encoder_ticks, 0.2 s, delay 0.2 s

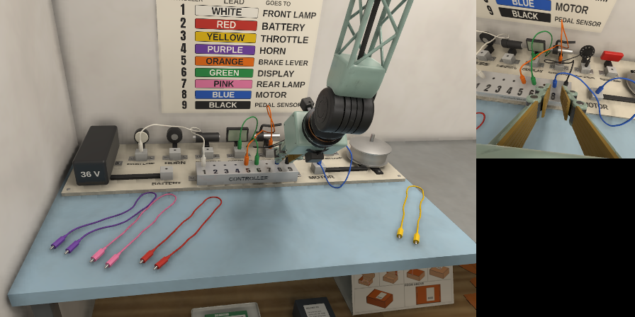R joints -48 51 123 50 -43 -4, 697 475 956, 73 3 -69, 2 -100 -3, 26. Torso joints 252. Base. Camera -120 771 1414, 86 -17 -49, -16 -99 6
1505,2632,3447,2612,1561,2004,26,252,0,0,2048

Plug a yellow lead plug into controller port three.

1560,2548,3485,2601,1775,2008,26,252,0,0,2048
